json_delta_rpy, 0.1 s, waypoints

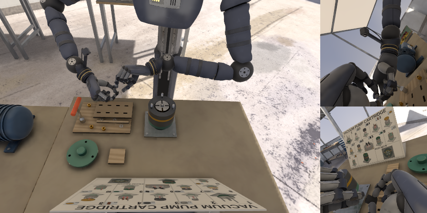R 384 -126 951, -23 87 -44, 97 26 0, 4, tips 18 33 107, 19 59 108, 7 45 64, -10 42 58, -22 41 52. L 365 -113 985, 63 -39 -67, -20 75 -63, 8, tips 15 -30 125, 16 -63 125, 6 -44 75, -10 -40 66, -21 -39 60. Base. Camera 864 145 1490, -65 -11 -75, -23 97 6

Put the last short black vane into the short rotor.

{"right": {"position": {"x": 0.3, "y": 0.0, "z": 0.9}, "grip": 0.01, "thumb": {"thumb_x": 0.0, "thumb_y": 2.0, "thumb_z": -1.5}, "index": {"index_x": 0.3, "index_y": -3.9, "index_z": -2.0}, "middle": {"middle_x": 0.0, "middle_y": 0.0, "middle_z": -0.1}, "ring": {"ring_x": -0.1, "ring_y": -0.6, "ring_z": 0.3}, "little": {"little_x": 0.3, "little_y": 0.0, "little_z": -0.2}}, "left": {"position": {"x": 5.9, "y": 3.1, "z": -4.3}, "rotation": {"roll": -6.2, "pitch": -3.5, "yaw": -0.6}, "thumb": {"thumb_x": -0.1, "thumb_y": 0.1, "thumb_z": 0.0}, "index": {"index_x": -0.2, "index_y": -0.3, "index_z": 0.0}, "ring": {"ring_x": 0.0, "ring_y": -0.3, "ring_z": 0.4}, "little": {"little_x": 0.3, "little_y": 0.0, "little_z": 0.1}}}
